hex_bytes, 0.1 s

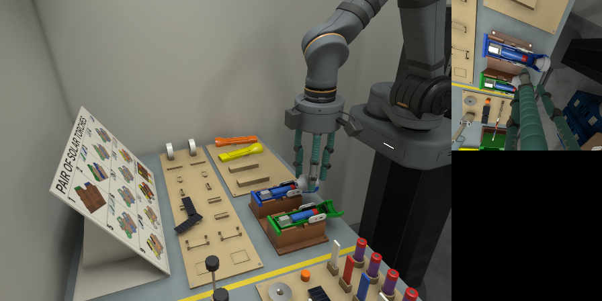R 183 408 592, -1 100 0, 21 0 98, 50. Base. Camera 1324, -3 48 88, 100 6 0

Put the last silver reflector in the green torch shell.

6FD7AD80E800800800A47800800800
